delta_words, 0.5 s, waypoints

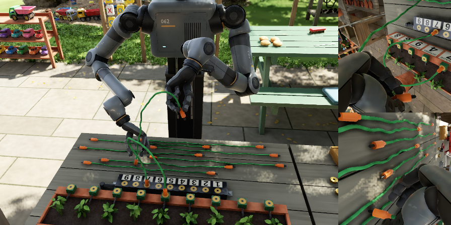R -172 822 919, -5 77 -64, 97 18 14, 30, tips 17 24 123, 26 70 125, 6 70 124, -13 40 67. L 19 513 781, 5 48 -88, 91 -39 -17, 5, tips 16 -34 124, 24 -57 125, 6 -53 124, -14 -42 57. Base. Camera 879, -2 56 83, 100 4 0

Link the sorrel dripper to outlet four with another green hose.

R left 1 down 9 near 7 tipaway 0 open 1t500501500i500500500m500500500r500500501 L down 1 away 1 close 5t503481493i499511496m500508496r500501500 B500500500
